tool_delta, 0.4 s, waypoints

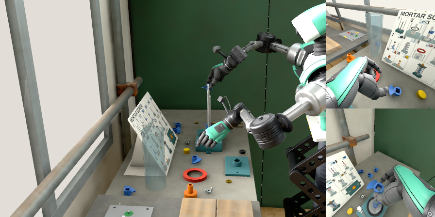R 202 481 1752, -49 87 -8, -17 0 99, 15, tips 15 26 124, 15 66 125, 7 44 64, -10 41 57, -22 41 52. L 142 674 1507, -42 79 44, 72 0 69, 27, tips 15 -18 124, 15 -76 125, 6 -44 74, -10 -40 66, -21 -39 60. Base. Camera 795, -2 32 95, 100 5 0

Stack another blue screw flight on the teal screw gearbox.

R497500507499501502485t501507499i501493498m500500500r500500500l501499501 L499501500500500500501t500500500i500500500m500500500r500500500l500500500 B500500500
